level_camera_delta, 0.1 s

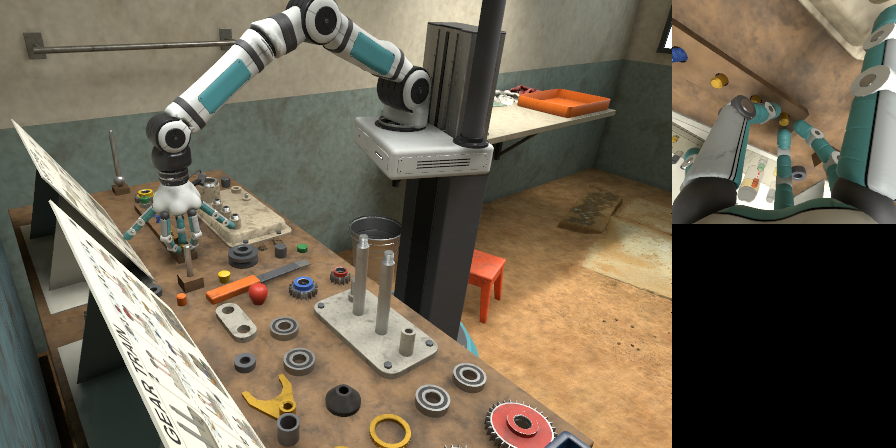R -323 538 945, 1 100 0, 31 0 -95, 25, tips 0 -20 146, 112 -36 130, 12 16 146, -12 16 147, -113 -37 129. Base. Camera 572, 2 45 89, 100 -4 0

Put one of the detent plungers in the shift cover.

R500501500500500500491t500504500i501500499m497496500r503496500l500500500 B500500500
